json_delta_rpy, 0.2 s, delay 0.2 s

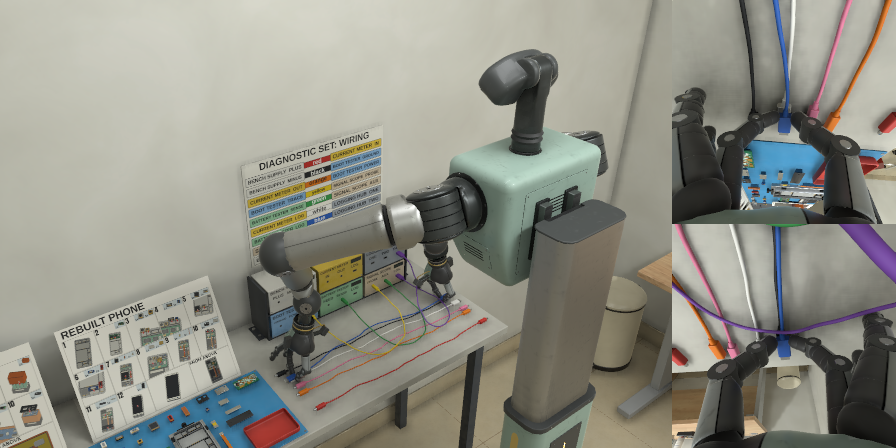R 448 -174 27, 2 -21 -98, 100 2 2, 11, tips 0 -16 144, 23 87 141, 0 12 146, -23 86 141. L 429 399 23, 1 22 -98, -100 -2 -2, 11, tips 0 16 145, 23 -86 141, 0 -12 147, -23 -87 141. Base. Camera -779 1056 1299, 72 -48 -50, -57 -82 -3

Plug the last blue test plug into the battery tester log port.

{"right": {"position": {"x": -9.5, "y": 2.0, "z": 17.2}, "rotation": {"roll": 0.0, "pitch": 0.1, "yaw": 4.5}, "grip": 0.00, "index": {"index_x": 0.0, "index_y": -4.5, "index_z": 1.6}, "ring": {"ring_x": 0.0, "ring_y": -1.4, "ring_z": 0.8}}, "left": {"position": {"x": -7.7, "y": -2.3, "z": 16.4}, "rotation": {"roll": -0.1, "pitch": 0.1, "yaw": -5.5}, "grip": 0.00, "ring": {"ring_x": 0.0, "ring_y": 2.1, "ring_z": 1.0}}}
